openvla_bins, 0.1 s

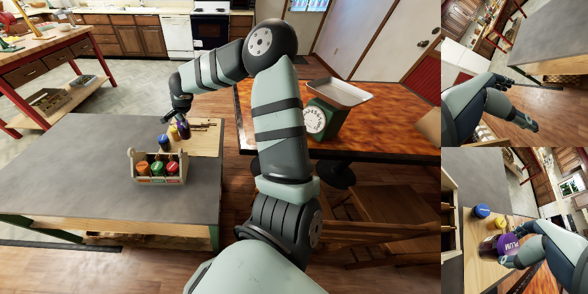R -161 -103 658, 12 60 79, -57 -61 55, 43, tips 13 11 105, 21 66 106, 5 66 105, -8 34 49. L -545 297 213, 0 67 74, 77 48 -43, 81, tips 13 10 103, 18 -89 104, 3 -89 105, -11 -90 102. Base. Head -50 48. Camera 640, 0 -67 -74

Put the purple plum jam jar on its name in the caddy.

120 138 118 128 128 128 87 128 128 128 128 128 128 128 128 128 128 128 128 128 128 128 128 128 128 255 128 128 128 128 128 128 128 128 128 128 128 128 128 128 128 128 128
